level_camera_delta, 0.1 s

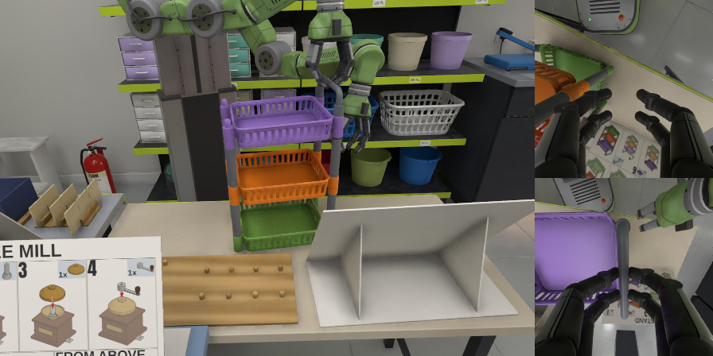R 141 207 815, 4 100 -7, 99 -3 16, 7, tips 18 -11 145, 18 12 145, -18 11 145, -18 -11 145. L 221 427 924, -18 96 -19, 89 25 37, 33, tips 18 25 147, 18 -25 146, -18 -25 147, -18 25 147. Base. Camera 613, -1 50 87, 100 3 0

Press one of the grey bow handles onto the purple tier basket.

R501500500500500500493t500527484i500462474m500461473r500539474 L500500500t500500500i500500500m500500500r500500500 B500500500
